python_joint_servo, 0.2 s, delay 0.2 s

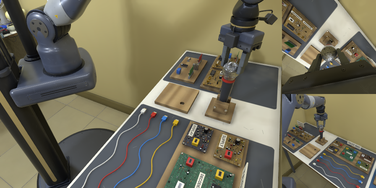R joints 34 61 43 0 76 138, 579 -349 196, 0 0 -100, 15 -99 0, 52. Torso joints 527. Base. Camera 131 -755 515, 25 75 -61, 93 -35 -6
arm.servo_j([0.593, 1.059, 0.744, 0.001, 1.333, 2.402])
arm.gripper.move(0.052)
torso.move(0.527)
base.move(0.000, 0.000, 0.000)

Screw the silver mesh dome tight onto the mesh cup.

arm.servo_j([0.593, 1.059, 0.743, 0.002, 1.333, 2.414])
arm.gripper.move(0.067)
